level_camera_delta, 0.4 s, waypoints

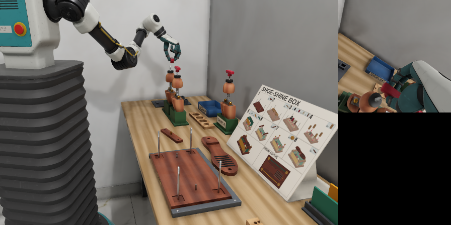R 15 212 1530, 2 100 -3, 99 -2 16, 15, tips 15 32 124, 24 61 125, 6 61 126, -10 43 56, -22 42 51. Base. Camera 536, 0 33 94, 100 1 0

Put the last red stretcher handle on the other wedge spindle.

R493500508501499501485t502519494i498490497m499490496r500499500l500500500 B500500500
